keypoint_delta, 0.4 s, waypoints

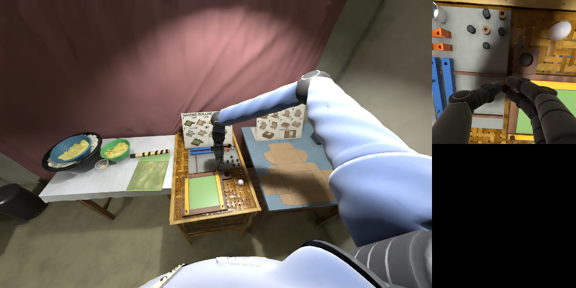R 14 824 629, 0 100 1, 15 1 -99, 7, tips 0 -16 176, 15 13 177, -15 15 178. Base. Camera 937, 0 72 70, 100 0 0

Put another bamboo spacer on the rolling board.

R447499415502501491500501505t500505498i500497499m500495498 B500500500
